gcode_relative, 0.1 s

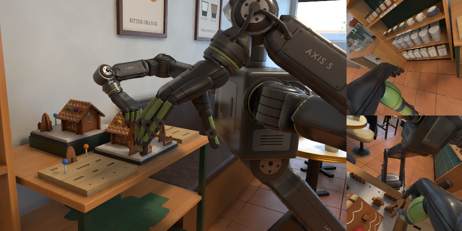R 378 -261 939, -9 -12 -99, -78 63 0, 14, tips 15 27 124, 15 66 125, 7 45 63, -10 42 56, -22 41 51. L 306 400 1085, 0 0 -100, -100 0 0, 96, tips 15 12 123, 21 -106 124, 4 -106 125, -13 -107 122, -28 -104 102. Base. Camera 382 860 1236, -14 -97 -22, -99 13 2

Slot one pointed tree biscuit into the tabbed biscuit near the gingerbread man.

T1 G91 G1 X0.1 Y0.0 Z-2.6 A0.0 B0.0 C0.0 S0.0
